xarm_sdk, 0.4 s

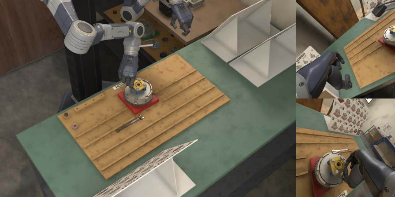R 425 -52 103, 2 -2 -100, 69 -73 3, 0, tips 16 35 106, 19 56 108, 6 44 66, -10 42 59, -22 40 54. L 362 259 202, 0 0 -100, -100 0 0, 24, tips 16 -20 106, 16 -74 108, 6 -44 74, -10 -40 66, -22 -39 59. Base. Camera 1306 -699 1303, -49 42 -76, 61 79 3
right.set_servo_cartesian([424.6, -51.7, 103.3, 178.1, -0.1, 43.3])
right.set_gripper_position(2)
right.move_thumb(15.7, 34.9, 105.6)
right.move_index(18.6, 56.3, 107.7)
right.move_middle(6.4, 44.1, 66.5)
right.move_ring(-9.7, 42.1, 59.2)
right.move_little(-21.7, 40.5, 53.8)
left.set_servo_cartesian([362.1, 259.0, 202.2, -179.8, -0.2, -89.7])
left.set_gripper_position(212)
left.move_thumb(16.1, -20.2, 106.4)
left.move_index(16.3, -74.4, 107.9)
left.move_middle(6.2, -43.9, 73.9)
left.move_ring(-9.7, -40.5, 66.1)
left.move_little(-21.5, -39.0, 59.5)
base.move(0.0, 0.0, 0.0)

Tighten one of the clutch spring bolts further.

right.set_servo_cartesian([424.3, -51.1, 100.8, 178.0, 0.0, 28.5])
right.set_gripper_position(0)
right.move_thumb(20.6, 51.9, 95.6)
right.move_index(22.5, 40.3, 96.7)
right.move_middle(6.4, 44.1, 65.5)
right.move_ring(-9.7, 42.1, 58.6)
right.move_little(-21.6, 41.2, 53.1)
left.set_servo_cartesian([362.4, 258.8, 202.3, -179.8, -0.1, -89.7])
left.set_gripper_position(216)
left.move_thumb(16.1, -20.1, 106.4)
left.move_index(15.9, -74.5, 108.2)
left.move_middle(6.2, -43.9, 74.0)
left.move_ring(-9.8, -40.5, 66.2)
left.move_little(-21.3, -39.0, 59.5)
base.move(-0.2, 0.0, 0.0)
